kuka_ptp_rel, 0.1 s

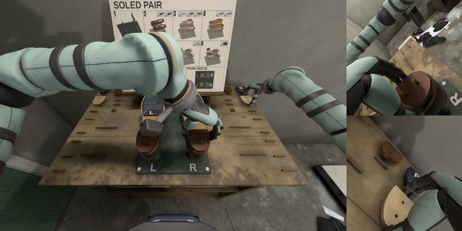R joints 63 65 -31 77 82 -76 41, 686 -384 16, 0 1 -100, 100 1 0, 59, tips 13 3 105, 18 75 106, 3 74 105. L joints 110 46 -63 117 120 -72 29, 387 -65 161, -1 1 -100, 0 100 1, 50, tips 13 -9 105, 17 -72 105, 3 -72 105. Torso joints 122. Base. Head 0 33. Camera 238 -1 419, 64 0 -77, 0 -100 0

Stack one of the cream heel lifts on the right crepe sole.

R: GRIP(42.1)
R: SET_middle({middle_x 0.0, middle_y -0.9, middle_z 0.0})
L: GRIP(35.1)
